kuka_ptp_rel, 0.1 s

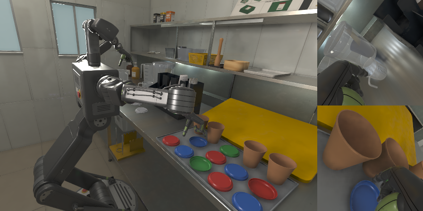R joints 107 68 -123 123 48 -82 91, 435 -364 47, -8 -15 -98, 85 -52 1, 71, tips 15 -12 123, 15 105 124, 6 43 74, -10 40 66, -21 39 59. L joints 124 87 -85 106 85 -92 9, 399 469 307, 2 17 -98, -100 8 -1, 72, tips 15 12 123, 15 -106 124, 6 -43 74, -10 -40 66, -21 -39 60. Torso joints 392. Base. Camera -198 -904 512, 54 76 -36, 83 -55 6

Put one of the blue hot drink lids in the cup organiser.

R: PTP_REL {A1 0.26, A2 1.83, A3 -0.14, A4 0.25, A5 -0.82, A6 2.76, A7 -4.42}
R: GRIP(70.5)
L: GRIP(71.6)
